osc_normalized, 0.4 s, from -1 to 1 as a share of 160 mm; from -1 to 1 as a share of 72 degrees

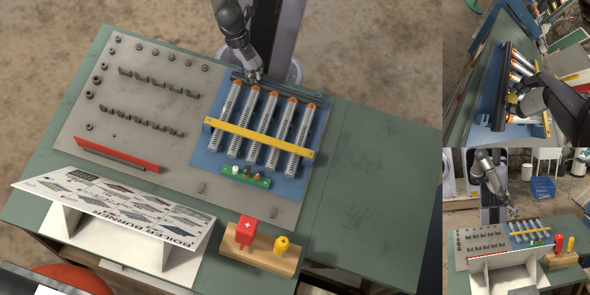R 367 58 83, 3 -2 -100, 49 87 0, 19, tips 12 23 104, 19 54 105, 4 55 105, -9 36 47. Base. Camera 1118 200 1344, -37 -11 -92, -33 94 3

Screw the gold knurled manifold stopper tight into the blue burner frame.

[0.000, 0.000, 0.000, 0.000, 0.000, 0.000, 0.35, -0.020, -0.157, 0.044, 0.002, 0.076, 0.018, -0.001, 0.095, 0.026, 0.000, 0.000, 0.000, 0.000, 0.000, 0.000]
